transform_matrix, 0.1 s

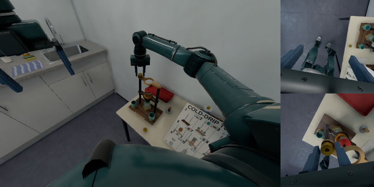R 603 -190 321, 0 0 -100, -26 -97 0, 36. L 388 152 514, 0 0 -100, 33 -94 0, 110. Base. Head -18 45. Camera 106 -26 664, 67 -22 -71, -32 -95 0
right matrix: 0.966 -0.260 -0.005 0.603 -0.260 -0.966 -0.001 -0.190 -0.004 0.002 -1.000 0.321; gripper: 0.036
left matrix: 0.943 0.334 0.003 0.388 0.334 -0.943 -0.003 0.152 0.002 0.004 -1.000 0.514; gripper: 0.110
base: 0.000 0.000 0.000
head: -0.321 0.784

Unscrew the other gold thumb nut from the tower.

right matrix: 0.730 -0.683 -0.004 0.603 -0.683 -0.730 0.001 -0.190 -0.004 0.002 -1.000 0.321
left matrix: 0.943 0.334 0.003 0.389 0.334 -0.943 -0.003 0.152 0.002 0.004 -1.000 0.514
head: -0.322 0.783
